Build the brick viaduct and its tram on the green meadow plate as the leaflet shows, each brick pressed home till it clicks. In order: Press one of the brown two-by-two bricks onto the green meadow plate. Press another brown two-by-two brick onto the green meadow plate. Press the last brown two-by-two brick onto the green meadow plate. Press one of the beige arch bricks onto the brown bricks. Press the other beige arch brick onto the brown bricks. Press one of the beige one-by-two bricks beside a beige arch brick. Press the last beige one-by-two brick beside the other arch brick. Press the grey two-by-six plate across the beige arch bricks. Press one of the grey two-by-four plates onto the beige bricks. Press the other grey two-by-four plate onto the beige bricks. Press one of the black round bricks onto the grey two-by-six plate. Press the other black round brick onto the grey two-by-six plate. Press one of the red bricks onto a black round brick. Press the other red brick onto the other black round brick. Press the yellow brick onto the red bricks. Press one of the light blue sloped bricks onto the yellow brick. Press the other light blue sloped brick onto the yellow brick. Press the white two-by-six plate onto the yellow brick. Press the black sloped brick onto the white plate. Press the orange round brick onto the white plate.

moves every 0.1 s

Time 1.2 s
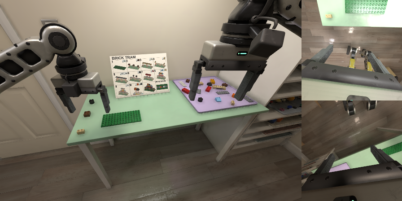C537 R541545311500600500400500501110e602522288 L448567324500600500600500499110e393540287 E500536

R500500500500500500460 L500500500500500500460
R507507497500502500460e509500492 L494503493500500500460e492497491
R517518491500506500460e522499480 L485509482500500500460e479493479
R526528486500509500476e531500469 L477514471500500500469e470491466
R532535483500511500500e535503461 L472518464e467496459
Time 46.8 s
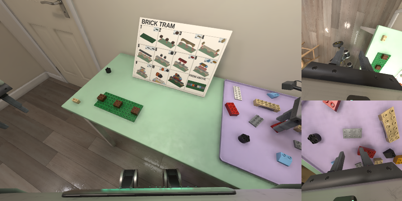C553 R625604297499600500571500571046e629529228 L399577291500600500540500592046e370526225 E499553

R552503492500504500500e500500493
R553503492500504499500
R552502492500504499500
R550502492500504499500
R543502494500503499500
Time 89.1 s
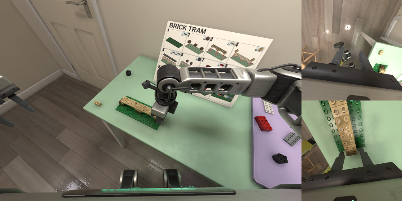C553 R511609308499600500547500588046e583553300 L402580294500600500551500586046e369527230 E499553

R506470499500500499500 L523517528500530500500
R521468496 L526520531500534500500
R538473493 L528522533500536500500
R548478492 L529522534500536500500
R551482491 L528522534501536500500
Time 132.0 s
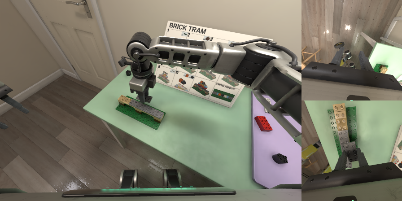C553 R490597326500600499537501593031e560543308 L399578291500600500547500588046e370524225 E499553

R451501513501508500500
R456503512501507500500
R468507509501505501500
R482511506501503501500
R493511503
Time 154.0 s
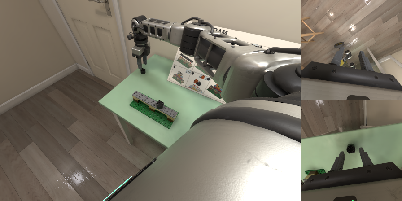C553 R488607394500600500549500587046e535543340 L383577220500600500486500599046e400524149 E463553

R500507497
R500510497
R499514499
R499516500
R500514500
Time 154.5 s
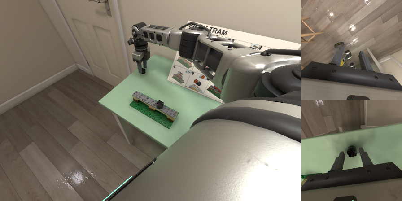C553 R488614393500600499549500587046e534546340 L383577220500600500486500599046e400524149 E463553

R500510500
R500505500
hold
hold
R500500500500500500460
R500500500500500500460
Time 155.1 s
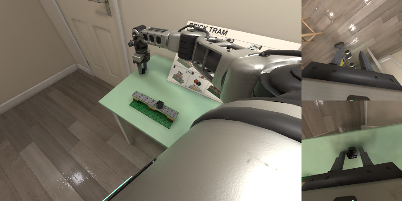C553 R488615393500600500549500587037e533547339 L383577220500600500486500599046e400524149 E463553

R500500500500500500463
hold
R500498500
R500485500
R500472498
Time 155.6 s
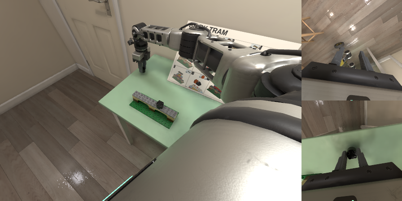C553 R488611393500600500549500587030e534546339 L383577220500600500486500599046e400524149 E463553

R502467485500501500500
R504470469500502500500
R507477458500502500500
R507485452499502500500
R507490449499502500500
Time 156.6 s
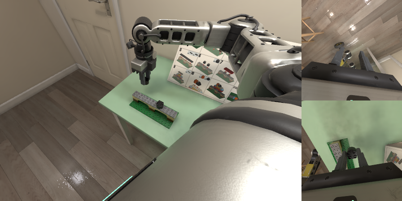C553 R494595346500600501554499584030e565540337 L383577220500600500486500599046e400524149 E463553

R506499452499502500500
R506501457e506498498
R504507469499501500500
R502511482
R500510492
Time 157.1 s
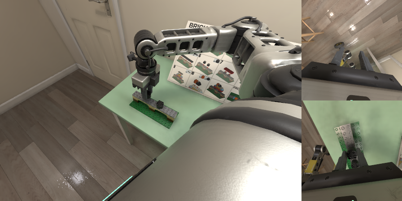C553 R496597329500600500556500583030e568541336 L383577220500600500486500599046e400524149 E463553

R500507497
hold
hold
hold
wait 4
R500504500
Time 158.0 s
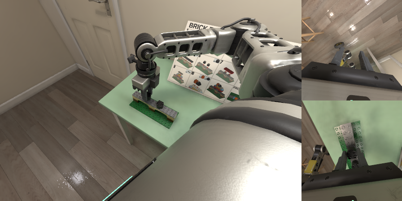C553 R496599329500600500556500583030e568542336 L383577220500600500486500599046e400524149 E463553

R500508500
R500507500
R500504500
R500503499
R500504500
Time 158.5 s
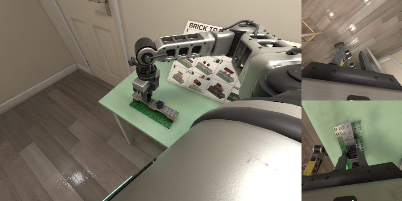C553 R496602329500600500556500583030e568543336 L383577220500600500486500599046e400524149 E463553

R500505500
R500507500
R500509500
R500510500
R500509500
hold
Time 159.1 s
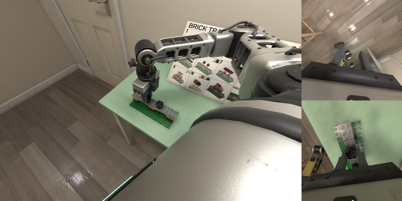C553 R496603329500600500556500583030e568543336 L383577220500600500486500599046e400524150 E463553

R500505500
R500501500
hold
hold
R500500500500500500516
hold
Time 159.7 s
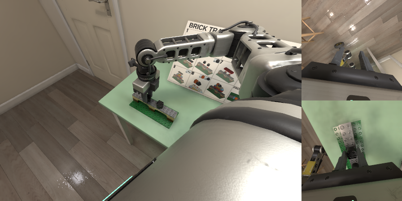C553 R496602329500600500556500583031e568543336 L383577220500600500486500599046e400524149 E463553

hold
hold
R500498500
R501486500500499500500
R504474500500496500500
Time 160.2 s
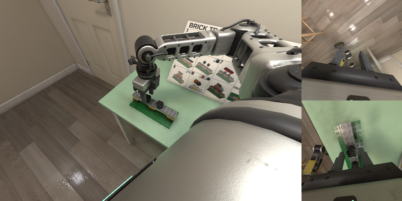C553 R497598329500600500555500584046e568542336 L383577220500600500486500599046e400524149 E463553

R518476501500490500500
R532485502499485500500
R540494502499483500500
R542500502500482500500
R542503503500482499500
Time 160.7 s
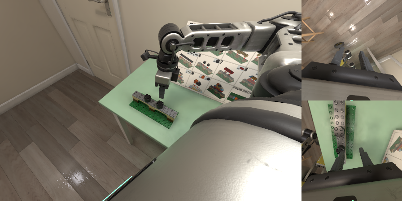C553 R515593330500600500528500596046e585536328 L383577220500600500486500599046e400524149 E463553

R542503503500482499500
R543504503500482500500
R543504502500482500500
R542505502500482500500
R541506503500481500500
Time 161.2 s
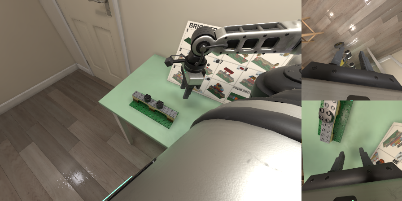C553 R538595331500600500495500600046e604528309 L383577220500600500486500599046e400524149 E463553

R542507503500481499500e521487464
R542507503500482499500
R542507503500482500500
R542507502499482500500
R542507502500482500500
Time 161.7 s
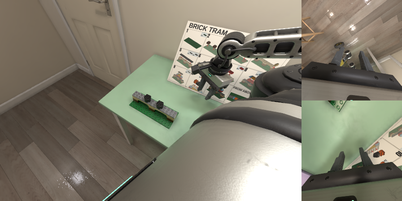C553 R561599332500600500461500592046e613520290 L383577220500600500486500599046e400524149 E463553

R541508502500482499500
R539508503500482499500e505494478
R535507502500484500500
R521504501500491500500
hold
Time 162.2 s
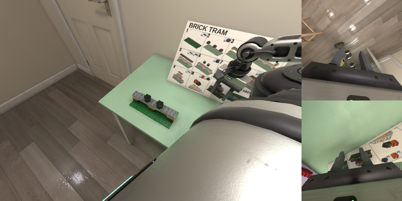C553 R577602333500600500440500580046e614517280 L383577220500600500486500599046e400524149 E463553

hold
R500500500
hold
B493500502
B482500506
B469500510
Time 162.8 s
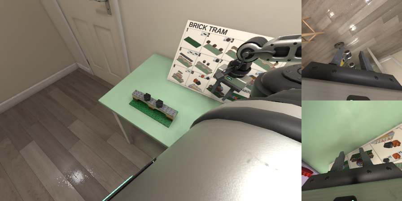C553 R578603333500600500440500580046e615516279 L384577220500600500486500599046e400524149 E463553

B458499514
B448499517
B442499519
B438499520
R499499500 B437499520
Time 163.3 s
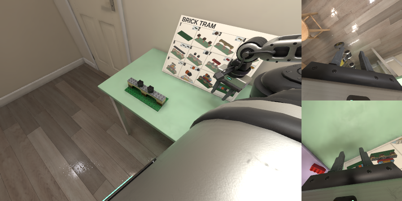C553 R578602333500600500440500580046e615516280 L383577220500600500486500599046e400524149 E463553

B439499520
B443499519
R500501501 B450499516
B460499513
B471500510
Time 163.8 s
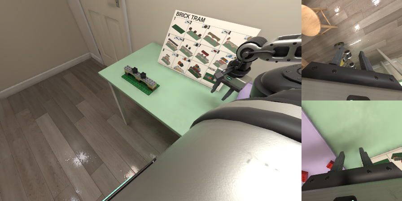C553 R577602334500600500440500580046e615517279 L383577220500600500486500599046e401524148 E463553

B484500506
R500500500 B496500500
B504500490
B509500478
B514500466
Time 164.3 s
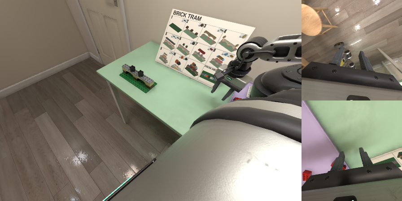C553 R578602333500600500440500580046e615516280 L383577220500600500486500599046e400524149 E463553

R501500500 L500500501 B518499454
B522499444
L500500501 B525498436
L500500501 B527498430
R500500500 B529498426
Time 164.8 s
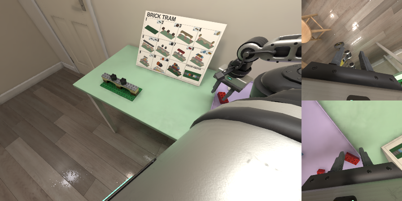C553 R578602333500600500440500580046e615516279 L383577220500600500486500599046e399524150 E463553

B530498425
B529498425
B528498427
B526498432
B524499440
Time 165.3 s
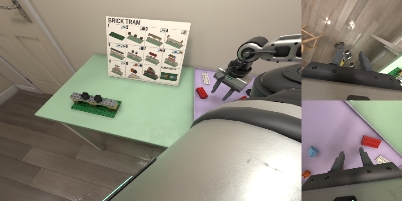C553 R578602333500600500440500580046e615516279 L383577220500600500486500599046e399524150 E463553

B520499449
B516499459
L500500499 B512499470
R500500500 B507500483
R499500500 L500500498
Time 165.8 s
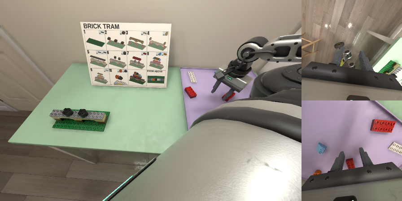C553 R578602333500600500440500580046e615516279 L383577220500600500486500599046e399524149 E463553

hold
hold
hold
hold
R514501506
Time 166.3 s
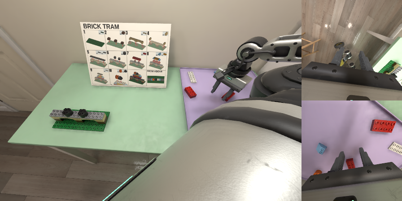C553 R578602334500600500440500580046e615516280 L383577220500600500486500599046e400524149 E463553

R529502512
R539504516
R542506517e501504499
R536506515e501506501
R526504511
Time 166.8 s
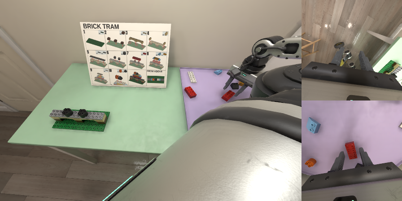C553 R598605342500600500440500580046e615517279 L383577220500600500486500599046e400524149 E463553

R514502506
hold
hold
hold
hold
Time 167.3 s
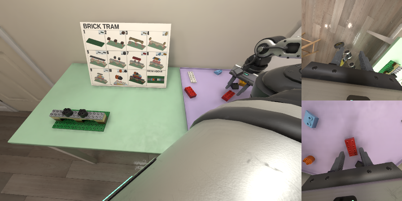C553 R600605343500600500440500580046e615518280 L383577220500600500486500599046e400524149 E463553

R499508500
R498516499500499500500
R499519499
R500517500
R500512500
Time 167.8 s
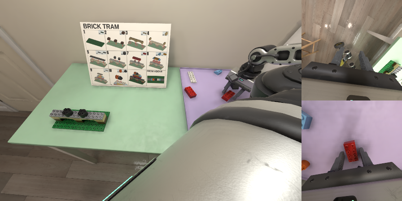C553 R599613342500600500439500579046e614519283 L383577220500600500486500599046e400524149 E463553

R500507500
hold
hold
hold
R500500500500500500460
R500500500500500500460
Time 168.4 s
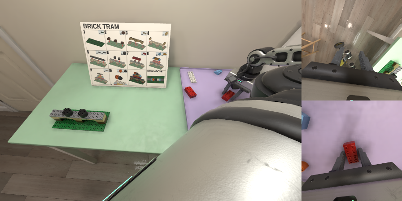C553 R599614342500600500439500579031e614519284 L383577220500600500486500599046e400524149 E463553

R500500500500500500469
hold
R499491500
R498476500500501500500e502496488
R488469497500503500500e502495486
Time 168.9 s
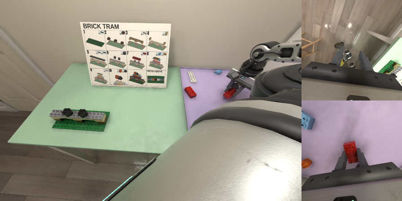C553 R599609342500600500440500580030e614518282 L383577220500600500486500599046e400524149 E463553

R468473493500504500500e500495494
R453481491500506500500e499496501
R447489490500507500500e498501510
R446493490499507500500
R446494490499506501500
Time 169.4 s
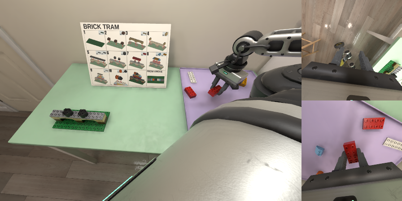C553 R572600337501600500450501586030e614518284 L383577220500600500486500599046e400524149 E463553

R445494489500506501500
R445494489500507500500
R446494489500507500500
R446494490500507501500
R445494490500507501500
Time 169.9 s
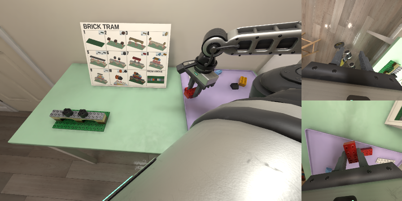C553 R543596332500600500461500592030e608524301 L383577220500600500486500599046e400524149 E463553

R445495489500507500500
R445495489500507500500
R445495490500507500500
R445495490500507500500e451520543
R445495489500507501500
